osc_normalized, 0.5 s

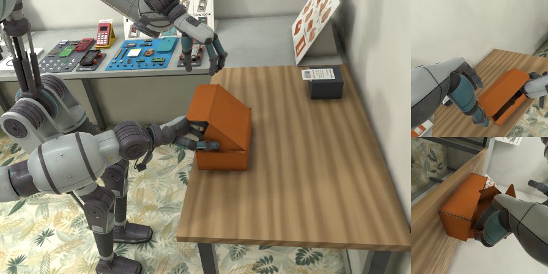R 557 -147 855, 95 -6 -31, 7 100 4, 0, tips 22 37 152, 29 53 152, 6 57 152. L 527 12 1006, 11 -7 -99, -93 34 -13, 72, tips 13 12 151, 29 -78 154, 6 -82 154. Base. Camera 718 -963 1531, -18 76 -62, 98 13 -11

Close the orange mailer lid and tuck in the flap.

[0.000, 0.000, 0.000, 0.000, 0.000, 0.000, 1.00, 0.000, 0.000, 0.000, 0.000, 0.000, 0.000, 0.000, 0.000, 0.000, -0.003, -0.346, -0.289, -0.013, -0.109, 0.338, -0.22, 0.000, 0.000, 0.000, 0.000, 0.000, 0.000, 0.000, 0.000, 0.000, 0.000, 0.000, 0.000]
